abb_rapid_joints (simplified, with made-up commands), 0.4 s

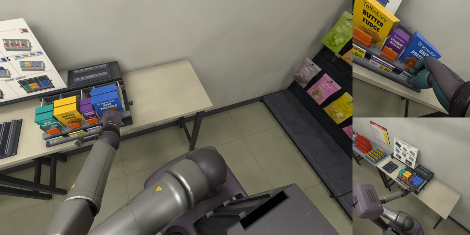R joints -98 70 -66 124 -38 -7 121, 467 203 21, 31 -5 -95, 92 -23 31, 0, tips 14 41 124, 24 53 126, 6 55 125, -10 43 56, -22 41 51. Torso joints 704. Base. Camera 0 124 694, 45 -24 -86, -47 -88 0
MoveAbsJ [-98.4,69.5,-65.7,124.0,-38.2,-7.0,121.0], v10, fine, tool0;
g_MoveTo 0.0;
Set_thumb [14.3,40.8,124.5];
Set_index [24.1,53.3,125.8];
Set_middle [5.7,54.7,125.1];
Set_ring [-10.3,42.7,56.2];
Set_little [-21.8,41.4,51.3];
Set_torso [704.3];
Set_base [0.0,0.0,0.0];

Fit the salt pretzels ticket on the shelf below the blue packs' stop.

MoveAbsJ [-98.0,71.4,-65.8,123.3,-40.6,-8.3,124.5], v20, fine, tool0;
g_MoveTo 0.2;
Set_thumb [17.1,53.5,119.9];
Set_index [22.3,46.8,123.7];
Set_middle [5.4,49.2,122.5];
Set_ring [-10.7,42.2,55.6];
Set_little [-21.0,40.6,52.1];
Set_base [0.0,-0.1,0.0];
